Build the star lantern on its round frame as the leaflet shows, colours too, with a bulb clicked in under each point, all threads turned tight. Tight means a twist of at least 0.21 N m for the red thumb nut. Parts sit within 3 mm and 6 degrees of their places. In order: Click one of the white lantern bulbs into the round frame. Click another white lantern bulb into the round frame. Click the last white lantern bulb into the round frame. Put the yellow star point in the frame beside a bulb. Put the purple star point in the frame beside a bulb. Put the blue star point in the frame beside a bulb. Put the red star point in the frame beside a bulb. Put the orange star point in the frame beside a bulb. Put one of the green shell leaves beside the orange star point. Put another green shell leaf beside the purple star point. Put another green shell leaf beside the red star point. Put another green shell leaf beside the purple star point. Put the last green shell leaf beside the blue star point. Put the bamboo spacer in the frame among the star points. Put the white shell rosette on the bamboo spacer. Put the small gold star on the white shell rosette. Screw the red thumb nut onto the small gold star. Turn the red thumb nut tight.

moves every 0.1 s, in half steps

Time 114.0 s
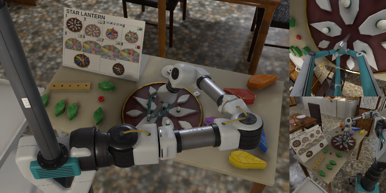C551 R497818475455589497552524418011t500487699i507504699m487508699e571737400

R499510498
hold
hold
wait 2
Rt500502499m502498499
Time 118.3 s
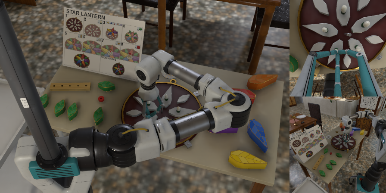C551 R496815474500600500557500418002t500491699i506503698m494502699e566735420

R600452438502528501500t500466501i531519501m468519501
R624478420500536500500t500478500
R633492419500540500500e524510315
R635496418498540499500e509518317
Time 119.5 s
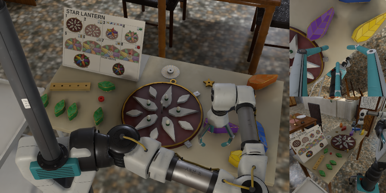C551 R562809435499600500494500400074t500457700i537522699m462522700e563739347

R635498419498540499500e468502438
R628498422499538498500e472502448
R617500431499534498500e481502467
R585510448501524498500
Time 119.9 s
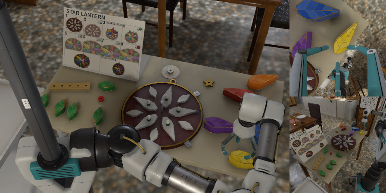C551 R584809422499600500473500404074t500457700i537522699m462522700e558739337

R551522469501514498500
R521520487
R506512495
hold
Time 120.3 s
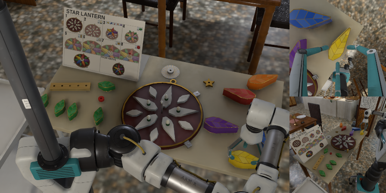C551 R588812420500600500469500405074t500457700i537522699m462522700e556740335

hold
hold
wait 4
R497498503
hold
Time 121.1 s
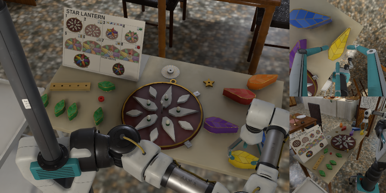C551 R588812420500600500469500405074t500457700i537522699m462522700e556740335

hold
hold
hold
R498516499
R498532501
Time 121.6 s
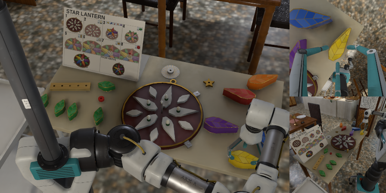C551 R588813420500600500469500405074t500457700i537522699m462522700e557740335

R498542501
R498538501
R498524499e503512505
Re501510502
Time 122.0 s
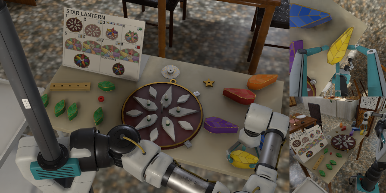C551 R588819420500600500469500405074t500457700i537522699m462522700e557741336

R498502499500502500500
Rt500503500i498499500m503499500
Rt500505500i496498500m505498500
Rt500505500
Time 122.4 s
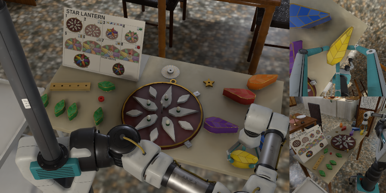C551 R588820420500600500468500405067t500461700i535521699m465520700e557741336

R498496499t500505500i496497500m504497500
Rt500501500i499499500m501499500
Rt500504499i495497499m505496499
hold
Rt500505499m505496499
hold
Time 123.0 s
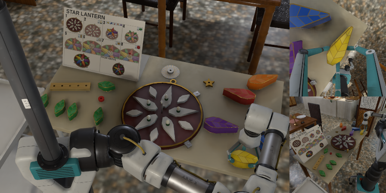C551 R588820420500600500468500405064t500462699i533520699m467520700e557741336

hold
R489472507500492500500
R475448520500480500500e509492513
R442436547500452500500i497496499e519488533
R411440573500426500500e529490550
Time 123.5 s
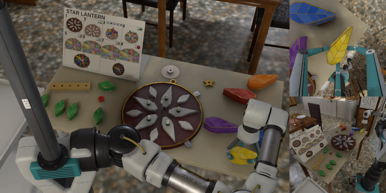C551 R585814423500600500478500403064t500462699i533520699m467520700e558740337

R387446591500404500500e536490567
R378450599500396500500e541492585
R376450600500394500500e543490601
R374450600500394500500e542490611
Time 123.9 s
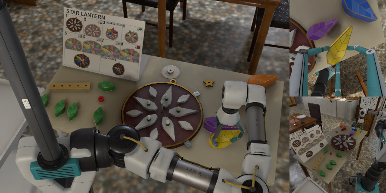C551 R567806439500600500533500406064t500462699i533520699m467520700e564738350

R374450600500394500500e539490620
R374452598500394500500e534490629
R376450600499394502500e528488642
R374450600499394502500e520486650
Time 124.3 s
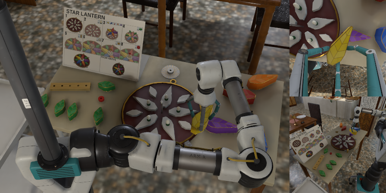C551 R546798455501600500581499442064t500462699i533520699m467520700e570736371

R376450600499394502500
R374450598499394502500i498496500m503495499
R374450598502394501500
R374450598502394501500
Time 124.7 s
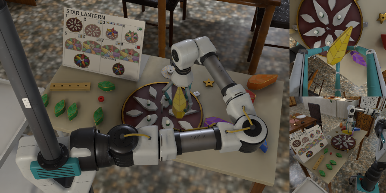C551 R526790472500600499600500499064t500461699i534519699m467519699e571733398

R374450598502396501500
R375454596499396502500e451474655
R378466595499398502500
R386484587500404500500
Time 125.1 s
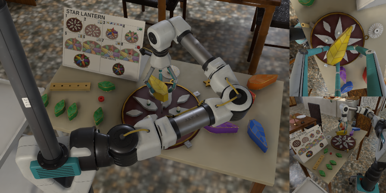C551 R506783489500600499583501555064t500461699i534519699m467519699e564729426

R416528564502428501500
R449570539502456501500
R477600514502480501500
R493608502
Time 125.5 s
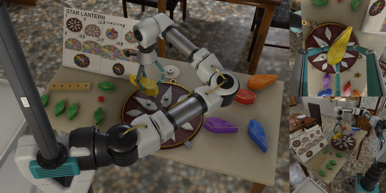C551 R495791498500600499561500579064t500461699i534519699m467519699e558731437

R497594497
R499570496
R499540498
hold
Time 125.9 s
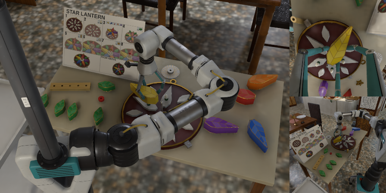C551 R495805498500600499560500580064t500461699i534519699m467519699e558735437

hold
hold
hold
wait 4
R497496495
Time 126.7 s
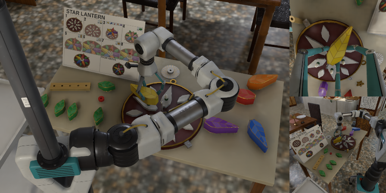C551 R495806498500600500560500580064t500461699i534519699m467519699e558735436

hold
hold
hold
hold
R501514496502500501500e508498488
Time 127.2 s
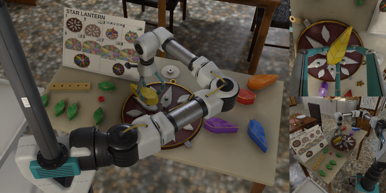C551 R495806498500600500560500580064t500461699i534519699m467519699e558735436

R502530494504502501500
R502544494
R499548496
R499540498
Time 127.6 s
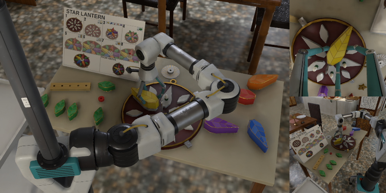C551 R495812498500600501561499579064t500461699i534519699m467519699e559736435

R499530498
R499522498
R499518498
hold
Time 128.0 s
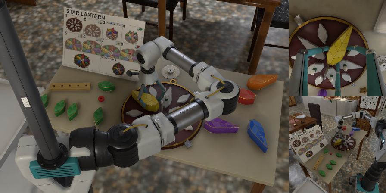C551 R495817498500600501561499579064t500461699i534519699m467519699e559738435

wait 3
Rt500504500i498497500m502497500
Rt500501500i499499500m501499500
Rt500499500i501500500m499500500
Rt500499500i501501500m499501500
Rt500498500i502501500m498501500
